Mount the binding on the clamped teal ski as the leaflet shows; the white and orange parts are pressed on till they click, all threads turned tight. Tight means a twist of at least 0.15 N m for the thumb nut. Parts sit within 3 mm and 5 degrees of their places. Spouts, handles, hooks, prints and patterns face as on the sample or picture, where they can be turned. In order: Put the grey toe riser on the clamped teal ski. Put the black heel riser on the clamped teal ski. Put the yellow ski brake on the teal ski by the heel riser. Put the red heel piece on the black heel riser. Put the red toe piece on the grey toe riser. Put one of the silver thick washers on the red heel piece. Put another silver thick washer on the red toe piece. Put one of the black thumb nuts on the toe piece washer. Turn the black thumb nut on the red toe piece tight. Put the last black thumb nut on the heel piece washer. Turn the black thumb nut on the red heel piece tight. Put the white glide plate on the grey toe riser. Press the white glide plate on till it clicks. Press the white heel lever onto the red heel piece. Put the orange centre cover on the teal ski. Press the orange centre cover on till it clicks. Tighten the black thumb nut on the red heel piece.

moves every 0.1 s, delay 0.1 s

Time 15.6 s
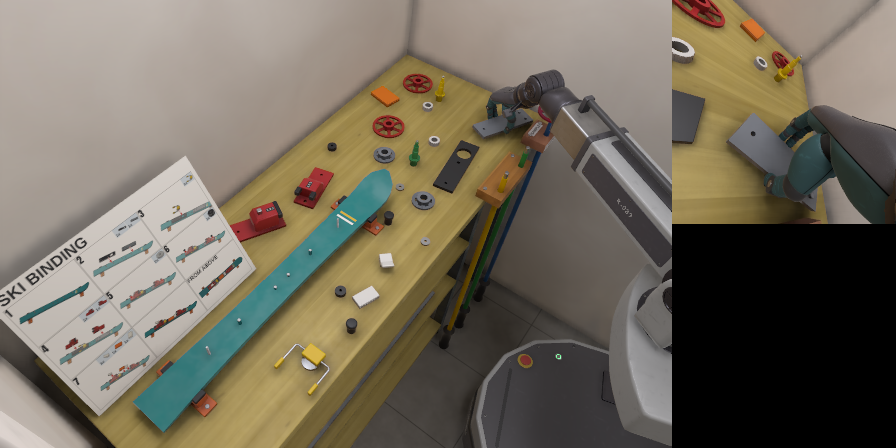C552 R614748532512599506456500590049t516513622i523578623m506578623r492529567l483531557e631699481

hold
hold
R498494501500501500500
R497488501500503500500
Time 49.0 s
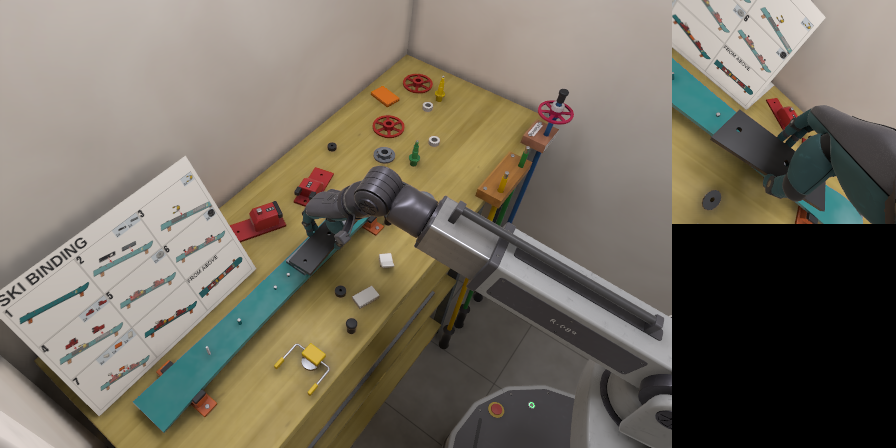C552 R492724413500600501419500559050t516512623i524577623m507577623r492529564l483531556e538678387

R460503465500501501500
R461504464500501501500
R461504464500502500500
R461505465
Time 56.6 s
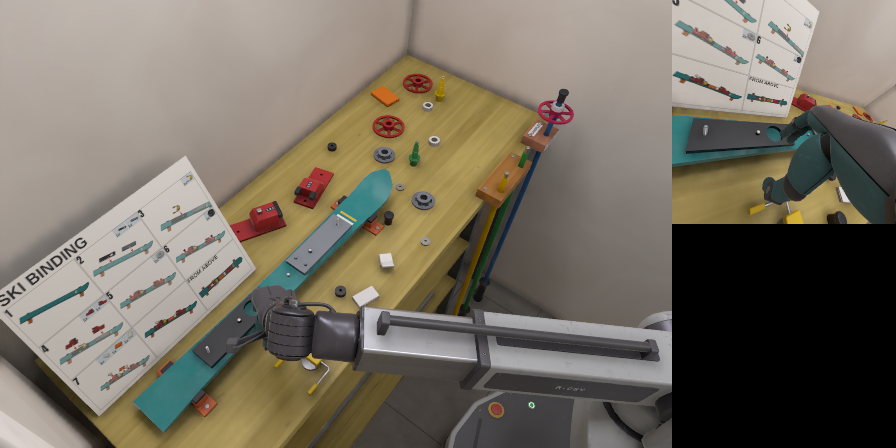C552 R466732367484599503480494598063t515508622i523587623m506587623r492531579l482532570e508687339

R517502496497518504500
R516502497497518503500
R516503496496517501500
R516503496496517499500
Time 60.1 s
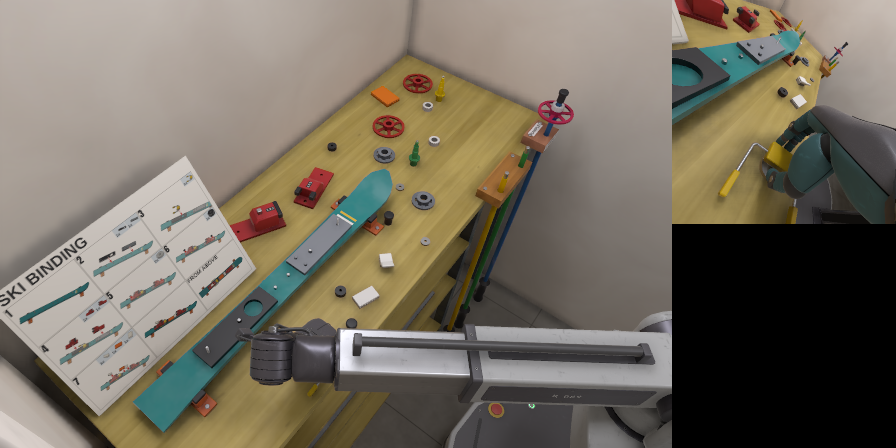C552 R489749360500600500562500579030t516521622i523566623m506567623r492531579l482532570e500699335

Rt499505500i500495500m500495500
Rt500501500i500498500m500499500
Rt501507498i500497499m500498498r500500498
Rt501513497i499495499m500495498r500499496l501499497
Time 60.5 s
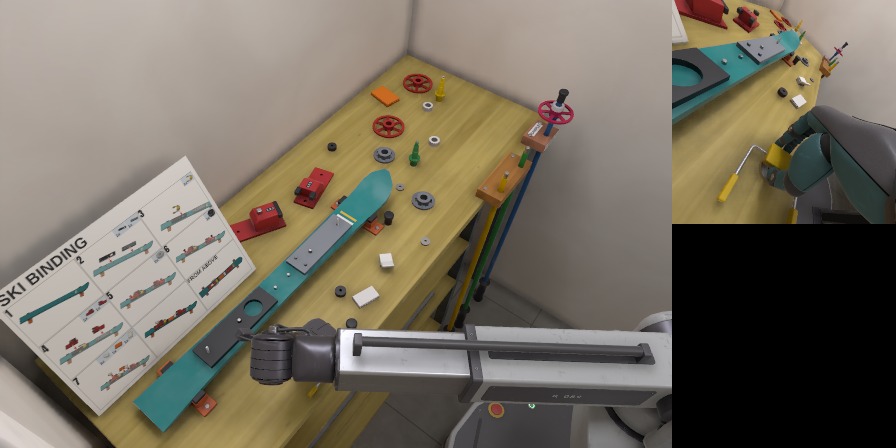C552 R489749360500600500562500579028t515522622i524564623m506565623r492531579l482532570e500699335

Rt502517495i499493498m500493497l502499496
Rr500499496
Ri499491498m499491497r500499496l502499496
Rr500499496l501499496
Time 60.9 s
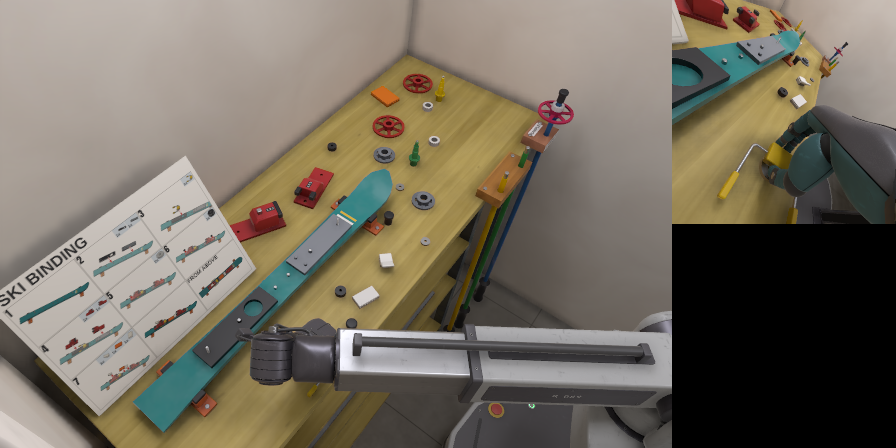C552 R489749360500600500562500579025t516524622i524564623m507565623r492530575l483531566e500699335

Rt501515496r500499496l501499496
Rm500492497r500499496l501499496
Rt501516496r500499496
R500498501r500499496l500500498
R500495501r500499496
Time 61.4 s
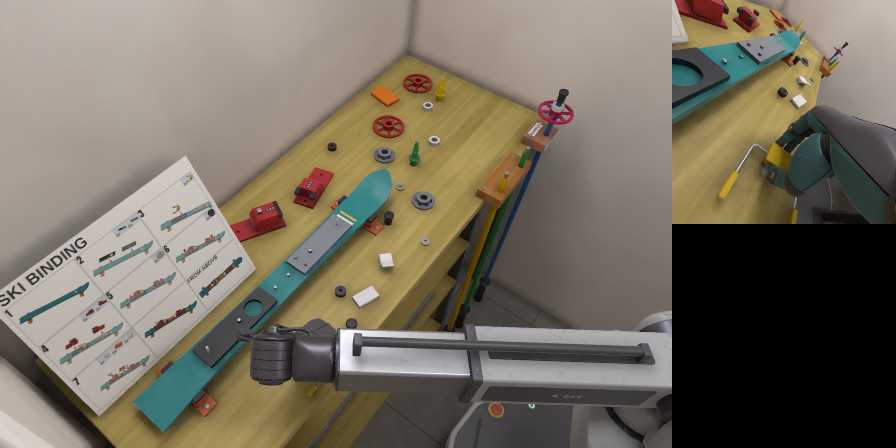C552 R489749360500600500562500579025t516524622i524564623m506564623r492529570l484530560e500699335

R499490502
R497484503500500501500r500500496l500501499
R493476507500500504500
R489470511501500506500
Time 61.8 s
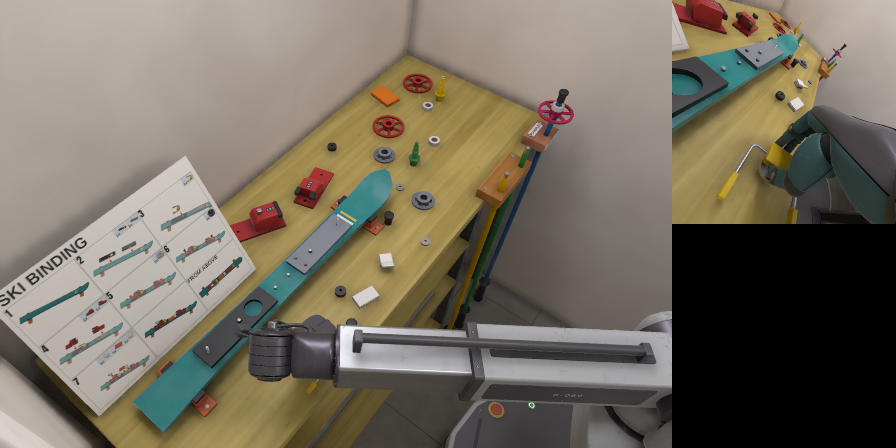C552 R488744361499600500562500579025t516524622i524564623m506564623r492528567l483530558e500695336

R483468517502501509500
R477470522503501512500r500501498l501500500
R471475527502500509500
R467482529501500505500
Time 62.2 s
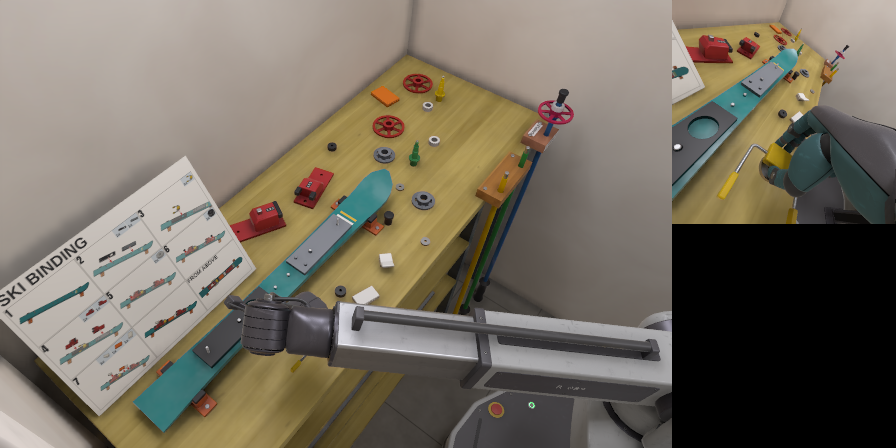C552 R479730369484599503562507578025t515524622i524564623m506564623r492529565l483531557e496681343

R465493530501501500500
R466502528500501495500
R471510524498500491500
R478515519497500489500
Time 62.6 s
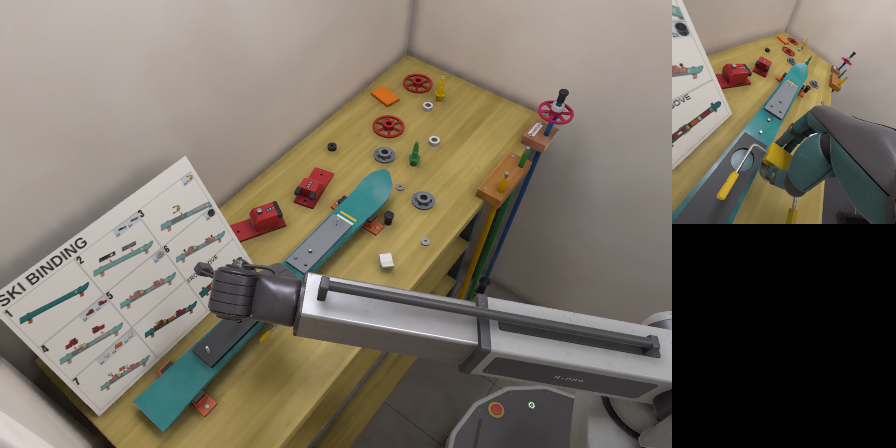C552 R466727380486599504563506578025t515524622i524564623m506564623r493529565l483531557e483680351

R486514512498500491500
R493510506499500494500
R498506502
hold
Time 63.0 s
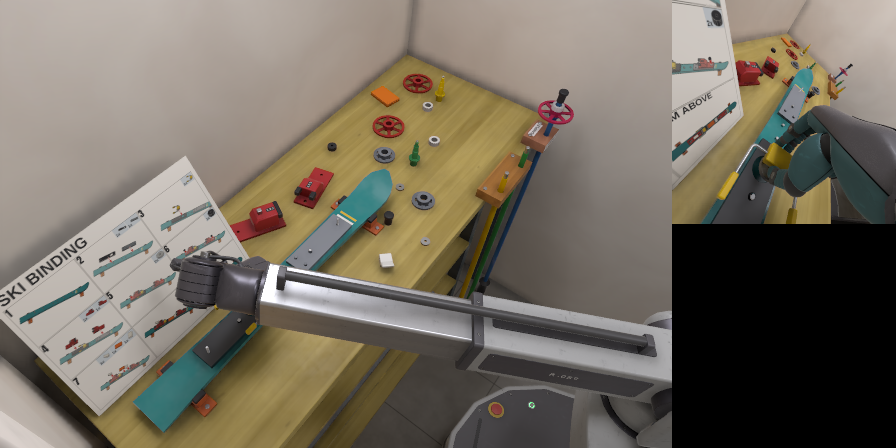C552 R460733385500600501563500578025t516524622i524564623m506564623r493529565l483531557e470685357

hold
R500499501
R500499501499500500500
hold
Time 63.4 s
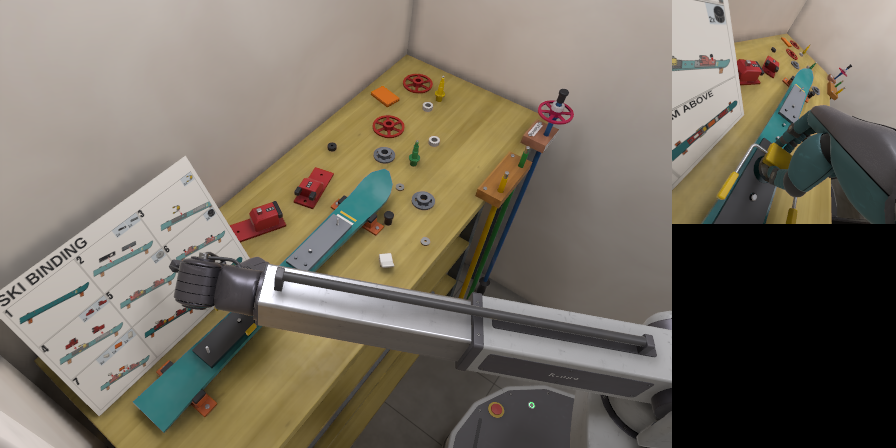C552 R459733385500600500563500578025t516524622i524564623m506564623r493529565l483531557e470685357

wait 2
R500501501
R499503502500501500500
R499505502
R500505501
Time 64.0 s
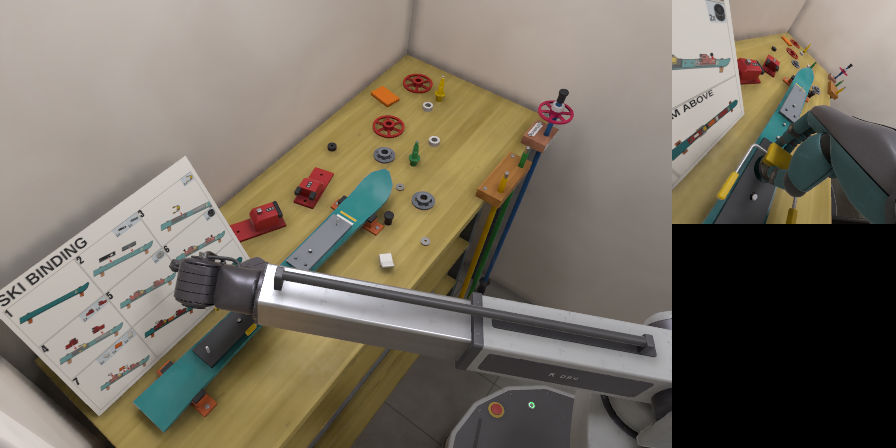C552 R459734385500600500563500577025t516524622i524564623m506564623r493529565l483531557e469686358

R501504501
R500504501
R500505501
R500505501
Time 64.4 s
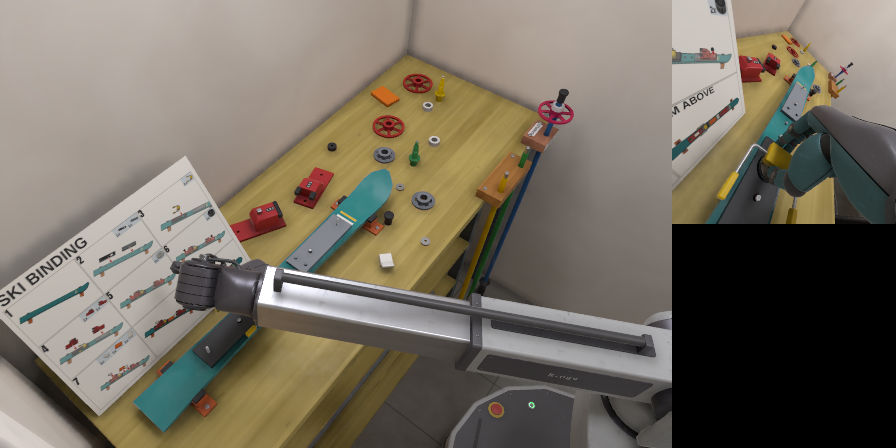C552 R459736385500600500564500577025t516524622i524564623m506564623r493529565l483531557e469688358

R500504501
R500504501
R500505501
R500505501
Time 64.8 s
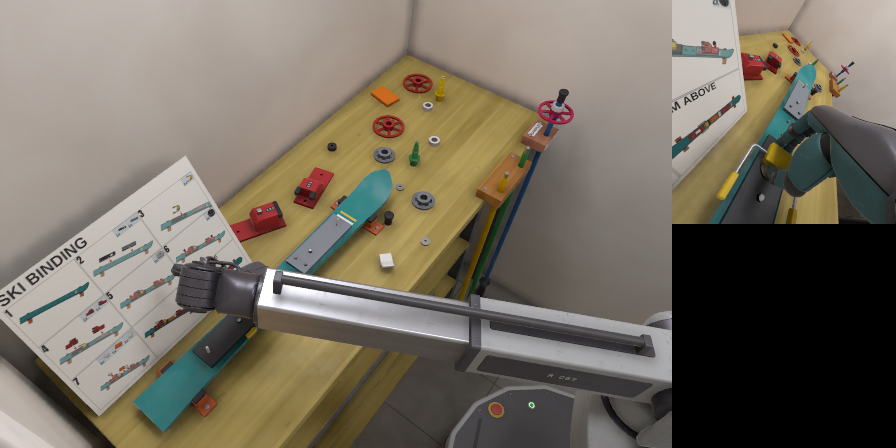C552 R459739385500600500564500577025t516524622i524564623m506564623r493529565l483531557e469690358

R500503501
R500500501
hold
R500500501
hold
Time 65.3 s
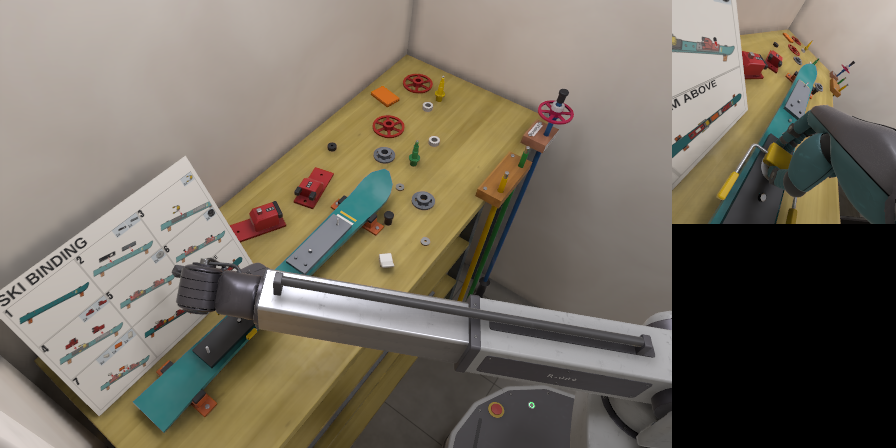C552 R459739385500600500564500577025t515524622i524563623m506564623r493529565l483531557e469690358

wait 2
Rt501512497i499494499m500495498
R500501501t500503500i500498500m500499500r500500499
Rt500499500i500501500m500501500r500500499
R500500501r499500500
Rt500499500i500501500m500501500r499500500
R500499500i500501500m500501500r500500499
R500497501t500497500i500505500m500503500r500500499
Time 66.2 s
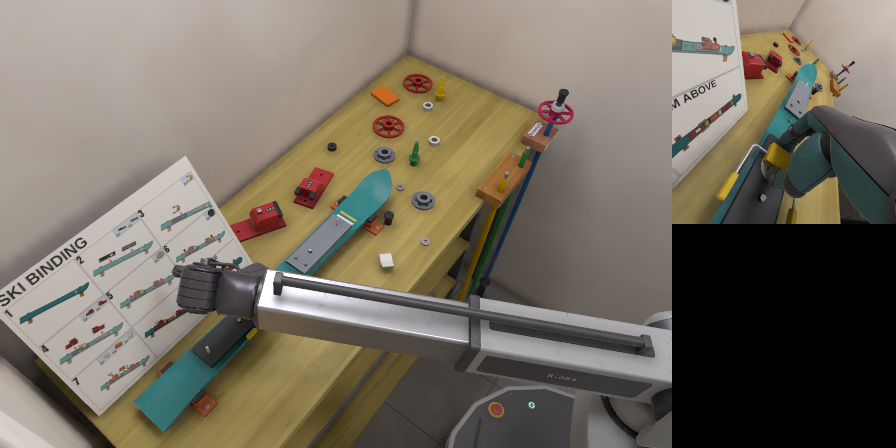C552 R459739385500600500564500577029t515521622i524565623m507566623r492529565l483531557e469690358

R500493501t500494500i500510500m500509500r500500503l500500505
R500485504500499500500t500492500i500512500m500512500
R500478507500497501500t500491500i500513500m500513500r499501509l499501509
R501472513501493503500t500490500i500512500m500512500l500501506
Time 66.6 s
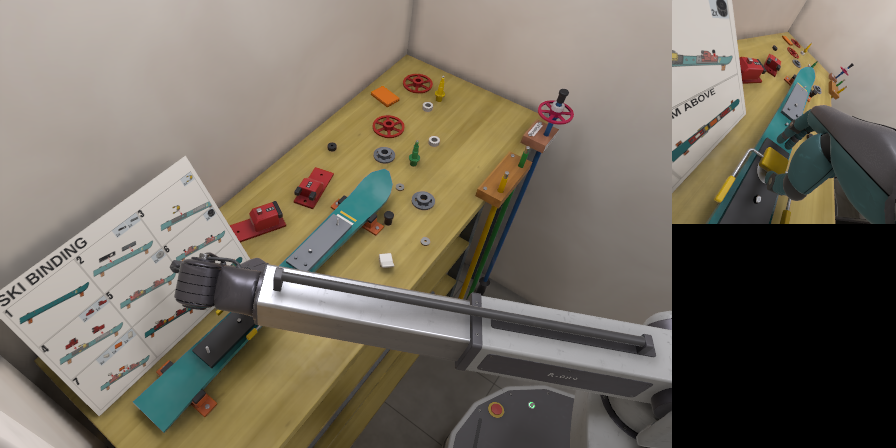C552 R459734386500600500563500578046t515515622i524576623m507576623r492529569l483530561e469687358

R501468520502490505500t500490500i500511499m500511500r499502506
R500471527503487507500t500494500r500501503l500501502
R499476531504484507500t500498500r500501503l500501502
R500483532505483506500t500501500l500501505
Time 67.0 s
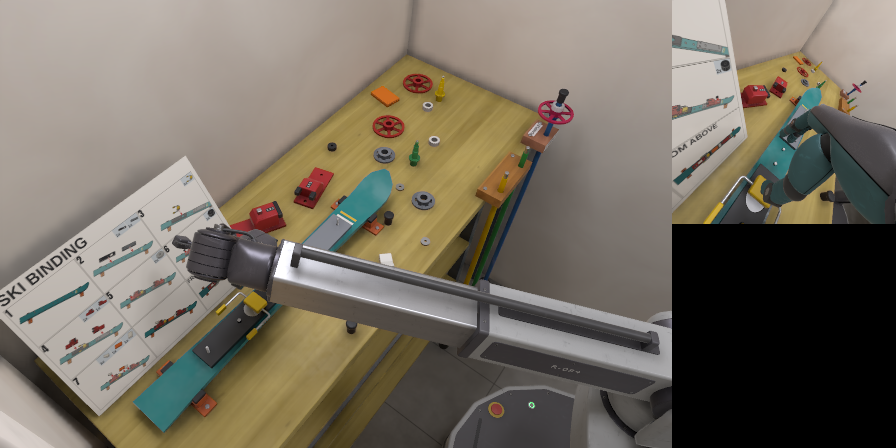C552 R459722395492600502549502587068t515505622i524588623m507588623r492531576l482531566e476676363

R500488534506483506500
R499493534506482505500l500501502
R499496534506482504500l500500501
R499498534506483504500
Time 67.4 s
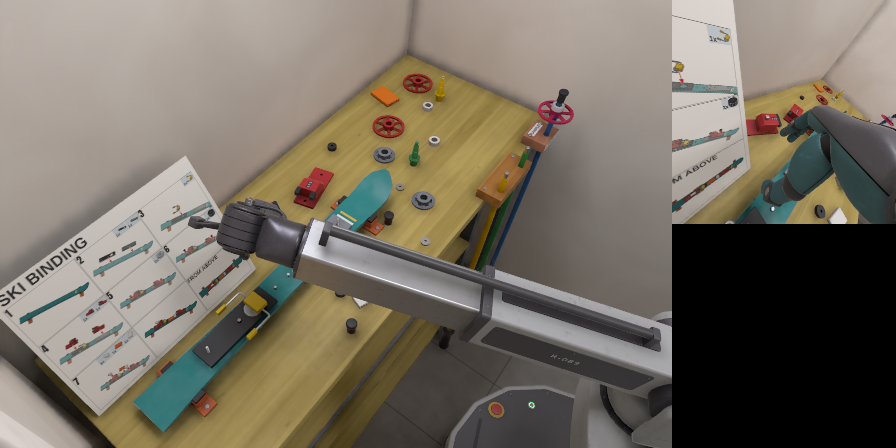C552 R458717412483598507521496598068t515506622i524589623m507589623r492531578l482532570e489673373

R499501534506483503500l500500501
R498504534506483500500
R498506534505483498500
R498509535503483497500
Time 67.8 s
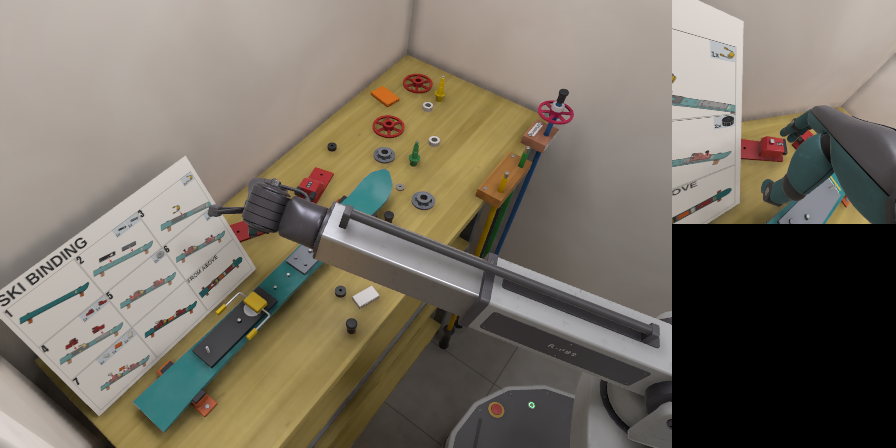C552 R458717424480597510499489599068t515506622i524589623m507589623r492531578l482532570e494675382

R498513535502483495500
R497519533501483493500
R497524531499484491500
R497527526497487490500
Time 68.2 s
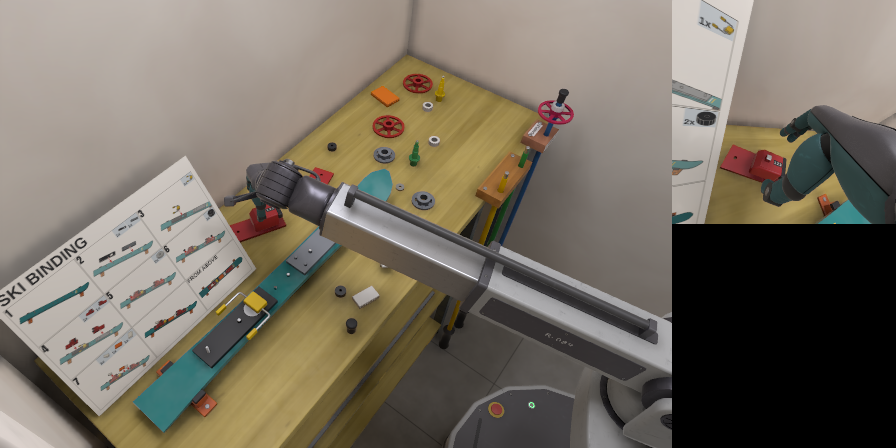C552 R457724439487599508472489596068t515506622i524589623m507589623r492531578l482532570e497680397

R497526520496490491500
R498521512496494493500
R500514507497497495500
R500507503
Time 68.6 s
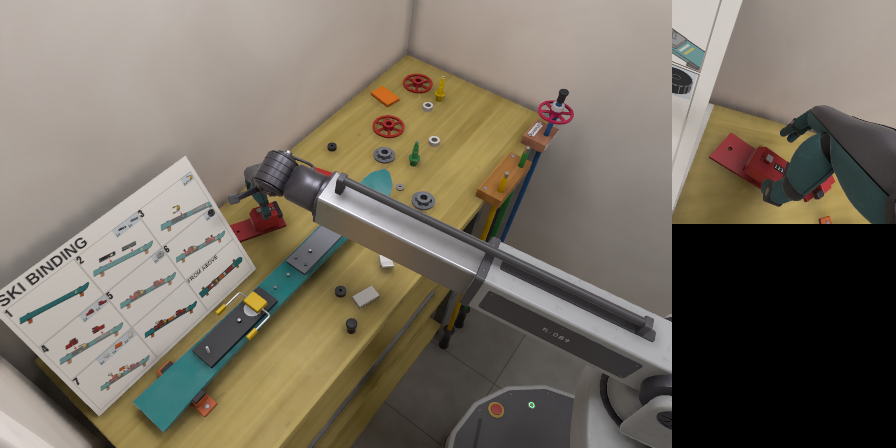C552 R457734446499600501459499591068t515506622i524589623m507589623r492531578l482532570e494686410

R500502501499500499500
hold
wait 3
R499500500
R499500499
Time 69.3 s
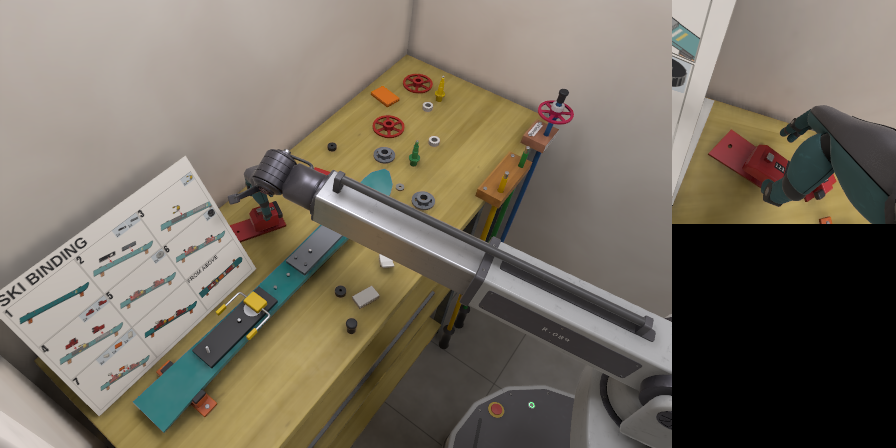C552 R457735446500600500459500591068t515506622i524589623m507589623r492531578l482532570e493687410

hold
hold
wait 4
R500503501t500504500i500499500m500497500
R500508501t500505500i500497500m500495500
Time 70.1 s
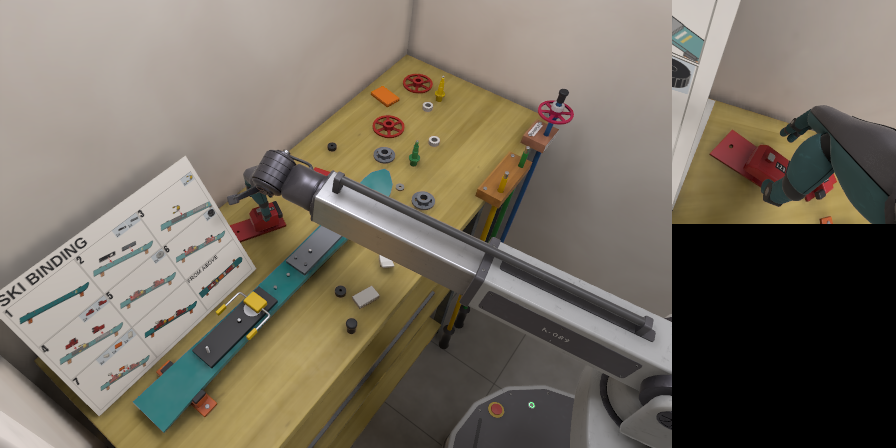C552 R456735446500600500459500591068t515506622i524589623m507589623r492531578l482532570e493687410

R500514501i500496500m500495500
R500517500t500503500i500495500m500495500
R500517500i500495500m500495500
R500514500t500502500i500495500m500495500
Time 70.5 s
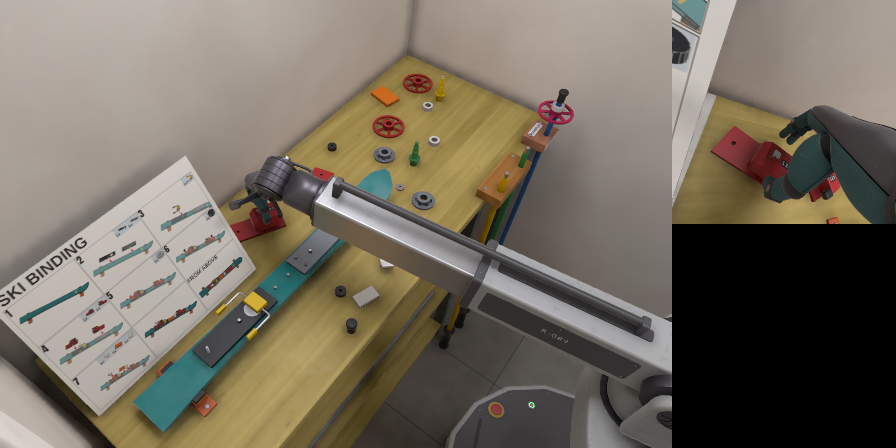C552 R457741446500600500459500591057t515511622i524584623m507582623r492531578l482532570e493693410

R500509501t499502500i500495500m500495500
R500505501t499503500i500495500m500495500
Rt500503500i500495500m500495500
Rt500504500i500495500m500495500
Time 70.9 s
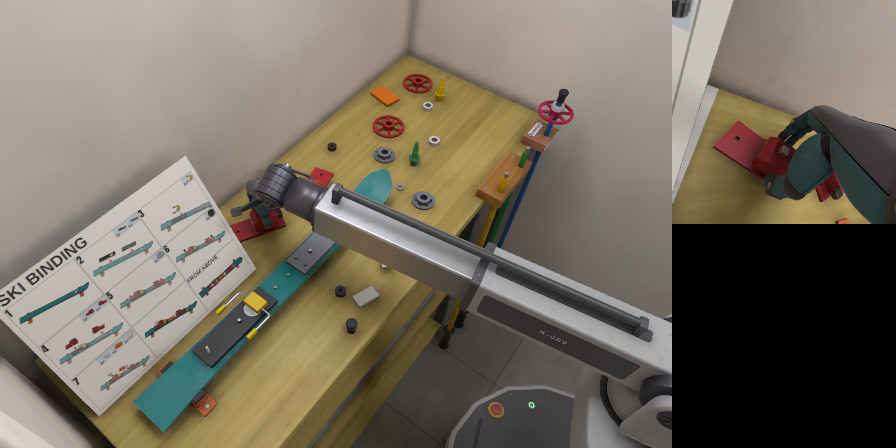C552 R457745446500600500459500591049t515513622i524578623m507577623r492531578l482532570e493695410

Rt500504500i500495500m500498500
R500500500i500495500m500501500
Rt500504500i500495500m500501500
Rt500504499i500497500m500496499
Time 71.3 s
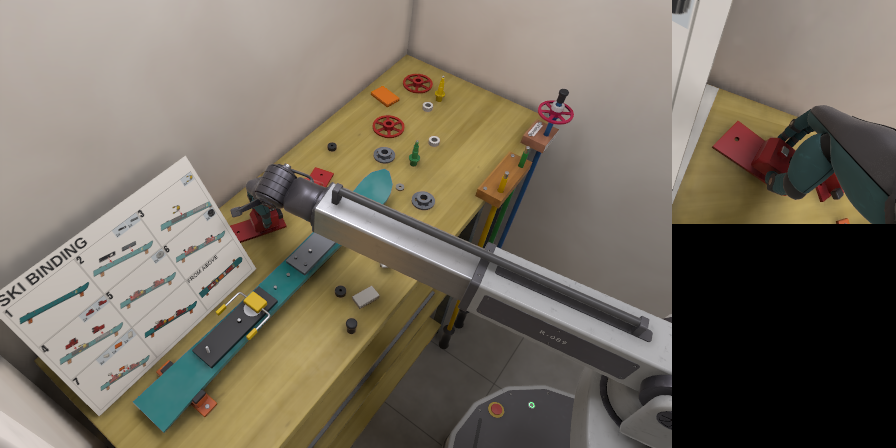C552 R457745446500600500459500591042t515517623i524573623m507574623r492531578l482532570e493695410

Rt501514497i499493499m499491498r500499497l501500498
Rt502522494i498489498m499487497r500499496l501499496
Rt502524493i498488497m499488496r500499496l502499496
Rt502526492i499486497m500486496r500499496l502499496
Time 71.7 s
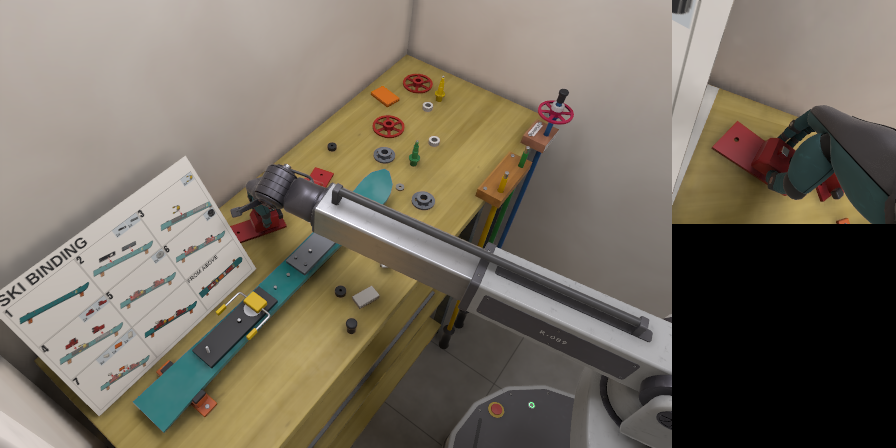C552 R457745446500600500459500591038t515518622i523571623m506572623r492530576l482532568e493695410

Rr500499496l502500496
Rr500499496l501499496
Rr500499496l501499496
Rr500499496l500499496
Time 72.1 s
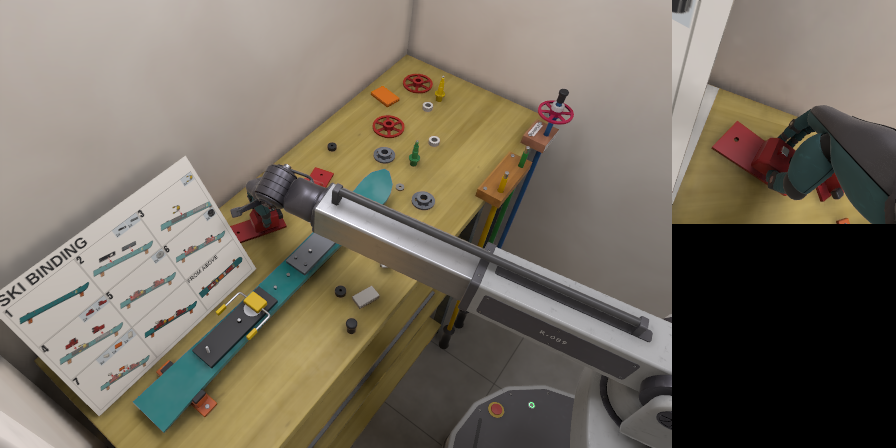C552 R457745446500600500459500591037t515519622i524571623m507571623r492529572l484530562e493695410

Rr500499496
R500498501r500499496l500501498
R500495501r500500496
R503490500
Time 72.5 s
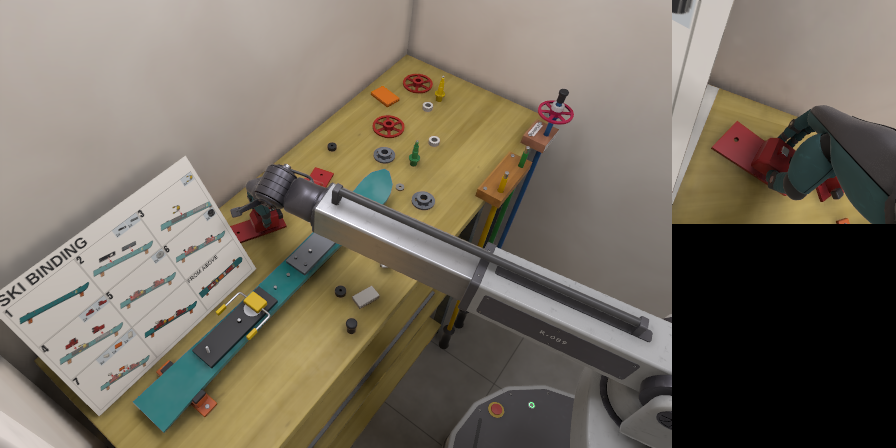C552 R457744446500600500459500591037t515519622i524571623m507571623r492528567l484530558e493694410

R507485498501499501500
R515478496502497503500r500500497l500500499
R523474492504495506500
R529474484506493509500
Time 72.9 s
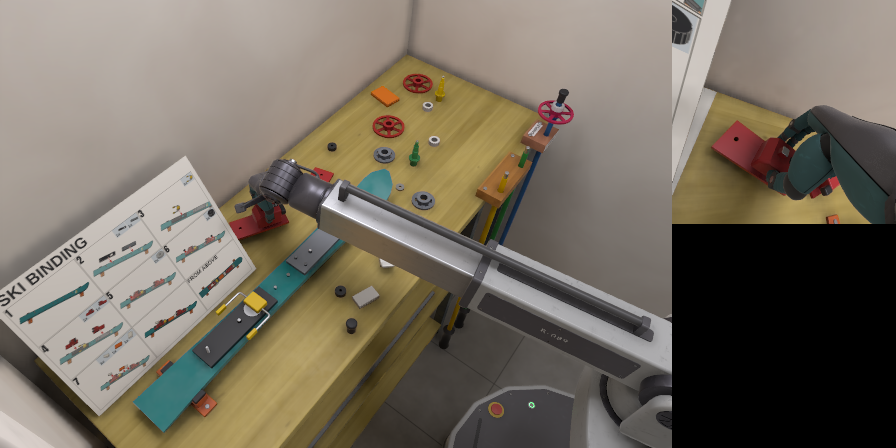C552 R461737445497600502456497590037t515519622i524571623m507571623r492528565l483531557e502688407

R531475477508492511500
R525478469509491512500
R516482462508490512500
R505486456507491512500
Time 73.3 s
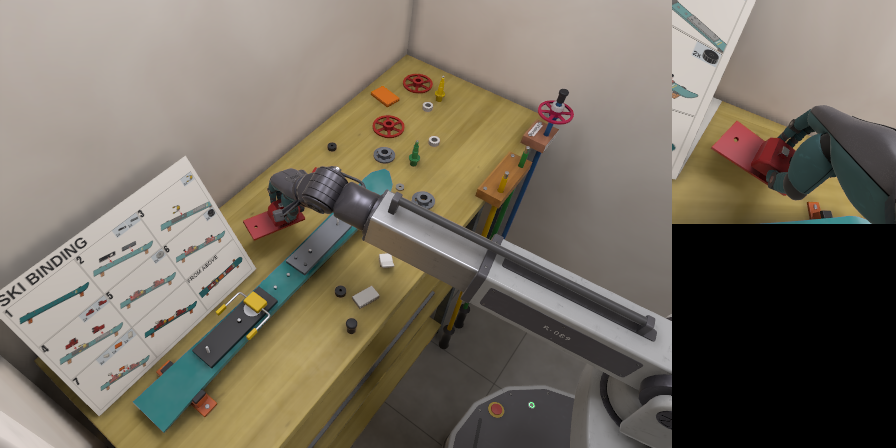C552 R471727436482598512449480584037t515519622i524571623m507571623r492528564l483531556e519687397

R496489454507491512500
R488491453505492509500
R483493455502493505500
R479495456499493500500
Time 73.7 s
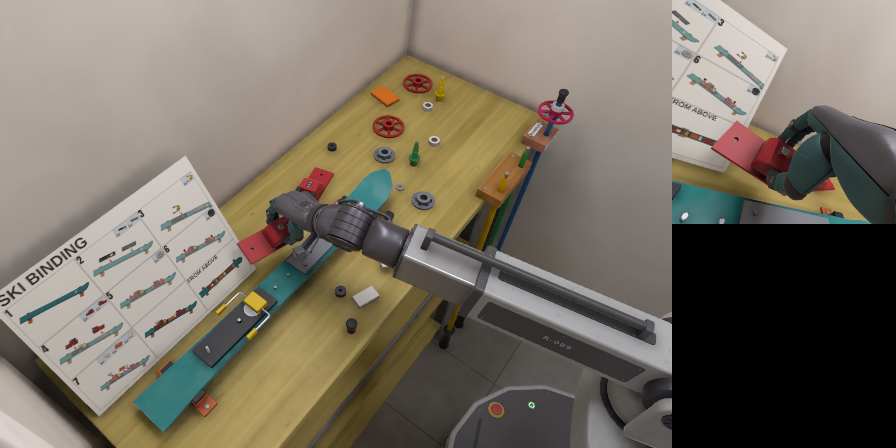C552 R470722416464592518443463573037t515519622i524571623m507571623r492528564l483531556e529689379

R477496456497493496500
R475497456495494491500
R475498457494494488500t503525493i498486497r500501498
R475500457495494485500
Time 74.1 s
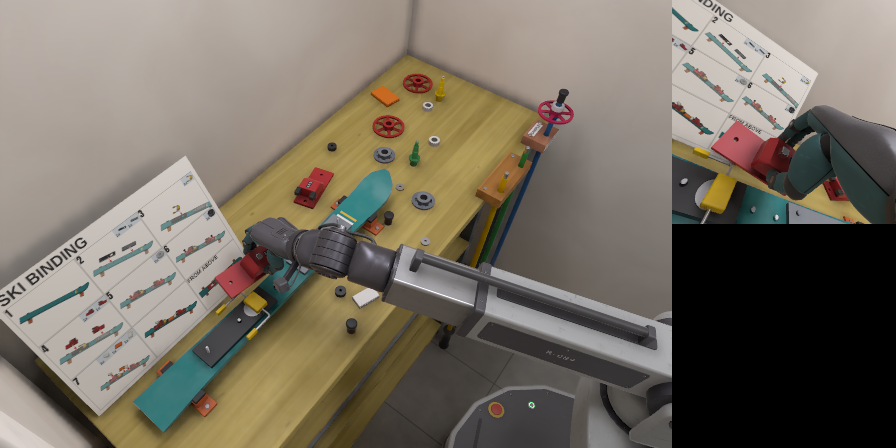C552 R458720393470595510433471568037t515519622i524571623m507571623r492528564l483531556e517683364

R476503459495494484500
R479506464495495485500
R484508471496497487500
R490507481497498490500
